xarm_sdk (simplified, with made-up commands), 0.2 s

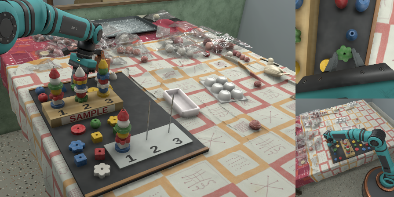R 456 612 27, -29 -19 -94, -54 84 0, 42. Camera 337 -487 636, 31 80 -52, 94 -33 7
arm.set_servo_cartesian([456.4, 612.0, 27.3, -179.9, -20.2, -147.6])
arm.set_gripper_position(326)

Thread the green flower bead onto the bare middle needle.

arm.set_servo_cartesian([463.1, 596.2, 75.5, -180.2, -19.8, -146.0])
arm.set_gripper_position(261)
